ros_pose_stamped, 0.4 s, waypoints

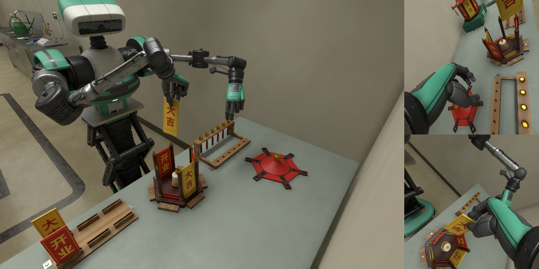R 448 32 355, -3 -7 -100, -27 96 -6, 0, tips 15 39 123, 24 52 124, 6 52 125, -10 43 56, -22 41 51. L 536 272 242, 0 0 -100, -58 81 0, 34, tips 15 -22 124, 24 -71 125, 6 -71 126, -10 -40 66, -21 -39 59. Base. Camera 1018 -415 689, -57 61 -55, 73 68 -1
right_pose: {position: {x: 0.4477, y: 0.0323, z: 0.3550}, orientation: {x: 0.133, y: -0.990, z: 0.032, w: 0.021}}
right_gripper: {position: 0.0000}
right_thumb: {thumb_x: 0.0154, thumb_y: 0.0395, thumb_z: 0.1232}
right_index: {index_x: 0.0239, index_y: 0.0517, index_z: 0.1244}
right_middle: {middle_x: 0.0065, middle_y: 0.0516, middle_z: 0.1250}
right_ring: {ring_x: -0.0100, ring_y: 0.0433, ring_z: 0.0558}
right_little: {little_x: -0.0217, little_y: 0.0414, little_z: 0.0509}
left_pose: {position: {x: 0.5361, y: 0.2722, z: 0.2421}, orientation: {x: 0.305, y: -0.952, z: 0.000, w: 0.002}}
left_gripper: {position: 0.0335}
left_thumb: {thumb_x: 0.0152, thumb_y: -0.0223, thumb_z: 0.1244}
left_index: {index_x: 0.0237, index_y: -0.0710, index_z: 0.1251}
left_middle: {middle_x: 0.0058, middle_y: -0.0708, middle_z: 0.1256}
left_ring: {ring_x: -0.0102, ring_y: -0.0405, ring_z: 0.0657}
left_little: {little_x: -0.0212, little_y: -0.0394, little_z: 0.0594}
base: {forward: 0.0000, left: 0.0000, turn_left: 0.000}

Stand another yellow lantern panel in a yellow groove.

right_pose: {position: {x: 0.4523, y: 0.0772, z: 0.2939}, orientation: {x: 0.242, y: -0.969, z: 0.039, w: 0.028}}
right_thumb: {thumb_x: 0.0220, thumb_y: 0.0811, thumb_z: 0.0964}
right_index: {index_x: 0.0180, index_y: 0.0318, index_z: 0.1134}
right_middle: {middle_x: 0.0036, middle_y: 0.0286, middle_z: 0.1098}
right_ring: {ring_x: -0.0101, ring_y: 0.0435, ring_z: 0.0556}
right_little: {little_x: -0.0210, little_y: 0.0406, little_z: 0.0518}
left_pose: {position: {x: 0.5359, y: 0.2721, z: 0.2421}, orientation: {x: 0.305, y: -0.952, z: 0.000, w: 0.002}}
left_thumb: {thumb_x: 0.0149, thumb_y: -0.0218, thumb_z: 0.1243}
left_index: {index_x: 0.0243, index_y: -0.0714, index_z: 0.1259}
left_middle: {middle_x: 0.0057, middle_y: -0.0708, middle_z: 0.1256}
left_ring: {ring_x: -0.0103, ring_y: -0.0404, ring_z: 0.0652}
left_little: {little_x: -0.0215, little_y: -0.0395, little_z: 0.0588}
base: {forward: 0.0001, left: 0.0002, turn_left: 0.000}
